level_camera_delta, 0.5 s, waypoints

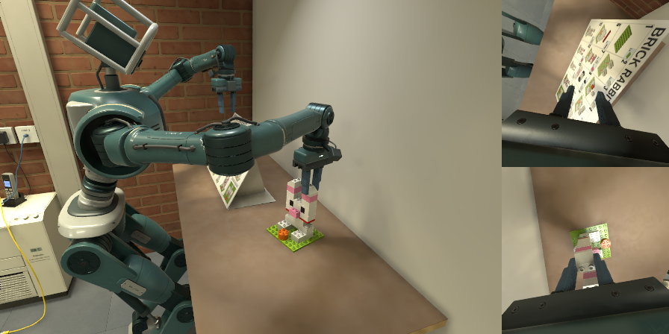R 170 356 686, -1 100 1, -82 0 -57, 30. L -95 211 1089, 0 100 0, 83 0 56, 40. Base. Camera 1287, 0 39 92, 100 0 0

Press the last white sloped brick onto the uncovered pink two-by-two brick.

R500511500500500500490 L500500500
